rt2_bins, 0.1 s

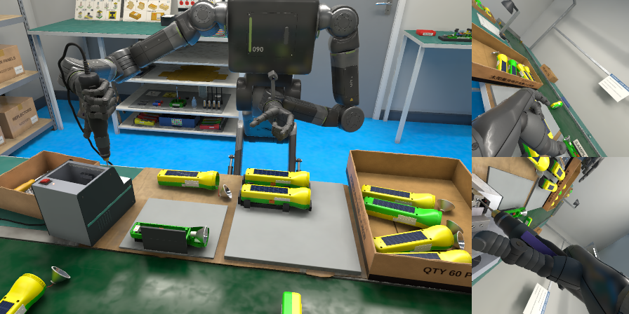R 590 -390 1022, 99 9 -6, -9 99 -10, 20, tips 120 -2 27, 20 36 83, 5 31 82, -14 37 82, -27 34 82. L 375 6 916, 87 -48 -5, -48 -88 0, 54, tips 15 1 124, 15 -94 125, 6 -43 74, -10 -40 66, -21 -39 59. Camera 1252 2 1322, -86 -9 -50, -10 99 1

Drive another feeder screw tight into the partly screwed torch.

0 128 128 131 128 127 128 205 128 128 128 128 128 128 128 128 128 128 128 128 128 128 128 128 128 128 128 128 128 111 128 128 128 128 128 128 128 128 128 128 128 128 128 128 128
